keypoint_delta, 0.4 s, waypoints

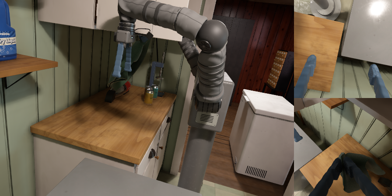R -15 55 1145, -67 71 -23, -55 -25 80, 5. L -77 183 849, 0 100 0, -23 0 -97, 124. Camera 579, 4 32 95, 99 -14 0

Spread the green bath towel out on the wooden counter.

R534539473502518581503501585 L500500500
